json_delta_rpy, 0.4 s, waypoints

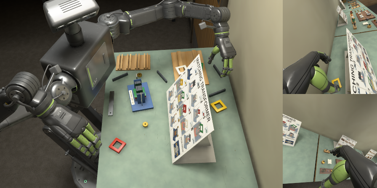R 287 -400 500, 0 0 -100, 100 0 0, 96, tips 15 -12 123, 21 106 124, 4 106 125, -13 107 122, -28 104 102. L 552 226 283, -17 -23 -96, -79 61 0, 79, tips 15 0 125, 24 -94 126, 7 -94 126, -10 -41 66, -21 -40 59. Base. Camera 675 -730 1234, -30 57 -77, 92 40 -6

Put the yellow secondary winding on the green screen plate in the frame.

{"right": {"position": {"x": 0.1, "y": 0.1, "z": -0.1}, "rotation": {"roll": 0.0, "pitch": -0.1, "yaw": 0.0}, "thumb": {"thumb_x": 0.0, "thumb_y": 0.1, "thumb_z": 0.0}, "index": {"index_x": 0.0, "index_y": -0.1, "index_z": 0.0}}, "left": {"position": {"x": 35.8, "y": 15.0, "z": -153.5}, "rotation": {"roll": -0.2, "pitch": 0.2, "yaw": -1.7}, "thumb": {"thumb_x": 0.1, "thumb_y": 0.0, "thumb_z": 0.0}, "index": {"index_x": 0.0, "index_y": -0.2, "index_z": 0.0}, "middle": {"middle_x": 0.0, "middle_y": -0.2, "middle_z": 0.0}, "little": {"little_x": 0.3, "little_y": -0.2, "little_z": 0.0}}}
